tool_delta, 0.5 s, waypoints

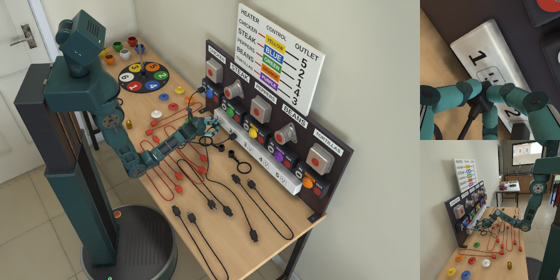R 37 1220 1239, 75 36 55, 66 -47 -59, 15, tips 0 -20 152, 4 2 150, -20 11 152. Base. Camera 1308, 1 73 68, 100 -1 0

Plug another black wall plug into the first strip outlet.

R504503516500500500486t500518490i484491488m522484486 B500500500
